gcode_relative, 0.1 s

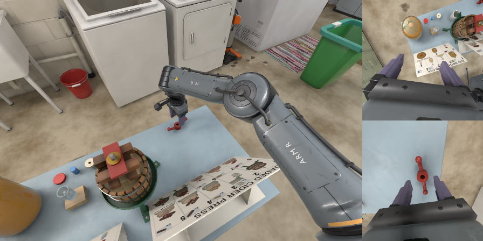R 662 -253 72, 0 0 -100, 99 17 0, 56. L 434 442 563, 18 -11 -98, -48 -88 1, 94. Base. Head -29 53. Camera 225 -36 706, 53 -29 -80, -48 -88 0

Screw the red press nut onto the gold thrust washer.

T1 G91 G1 X0.1 Y-0.1 Z-2.1
